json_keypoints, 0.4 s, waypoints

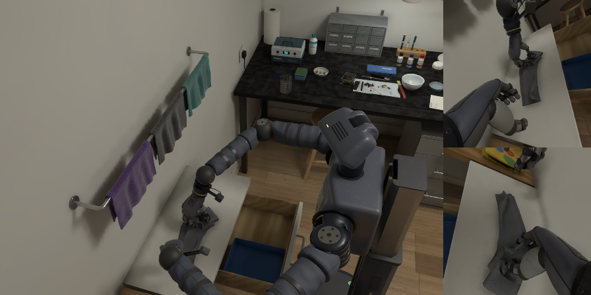R 572 44 167, -11 -17 -98, 54 81 -20, 29, tips 15 25 124, 21 69 125, 4 68 125, -13 69 122, -27 70 109. L 544 281 247, 1 -1 -100, -50 86 -1, 46, tips 15 -16 124, 21 -77 125, 4 -77 125, -13 -77 122, -27 -79 109. Base. Camera 104 915 1458, 27 -68 -68, -95 -32 -6
{"right": {"points": [585.2, 64.7, 284.5, 559.3, 24.1, 172.0, 585.7, 63.7, 162.1], "thumb": [15.3, 25.0, 124.4], "index": [20.7, 68.6, 125.0], "middle": [3.8, 68.5, 125.1], "ring": [-12.7, 69.0, 121.6], "little": [-27.1, 70.4, 109.5]}, "left": {"points": [543.4, 281.3, 367.4, 527.6, 309.0, 247.1, 560.6, 252.3, 247.6], "thumb": [14.5, -16.5, 124.5], "index": [21.0, -76.9, 125.4], "middle": [3.8, -77.2, 125.3], "ring": [-12.5, -77.5, 121.5], "little": [-27.4, -79.5, 109.2]}, "base": [0.0, 0.0, 0.000]}

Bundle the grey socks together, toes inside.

{"right": {"points": [579.8, 56.1, 313.9, 555.2, 18.4, 199.3, 585.6, 63.7, 191.2], "thumb": [15.2, 20.8, 124.4], "index": [20.7, 72.8, 125.0], "middle": [3.7, 72.7, 125.1], "ring": [-12.7, 73.3, 121.7], "little": [-27.1, 75.9, 109.5]}, "left": {"points": [543.4, 281.2, 367.4, 527.5, 309.0, 247.1, 560.7, 252.0, 247.7], "thumb": [14.7, -17.1, 124.5], "index": [21.0, -76.7, 125.3], "middle": [3.8, -76.8, 125.2], "ring": [-12.5, -76.9, 121.6], "little": [-27.3, -78.9, 109.2]}}
